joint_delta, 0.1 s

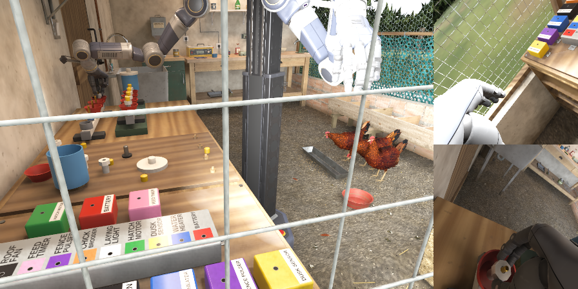R joints 49 50 -39 51 -6 -108 109, 432 -567 950, 0 0 -100, -71 -70 0, 24, tips 15 26 124, 24 66 125, 6 65 125, -10 43 56, -22 42 51. L joints 100 45 -48 109 38 -97 10, 322 551 1110, 0 0 -100, -77 -64 0, 96, tips 15 12 123, 21 -106 124, 4 -106 125, -13 -107 122, -28 -104 102. Torso joints 703. Base. Camera 953 811 1221, -64 -67 -38, -72 69 -2

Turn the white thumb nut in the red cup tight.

R519482483540493514455504t500499500i500503500m500503500r500500500l500500500 L500500500500500500500500
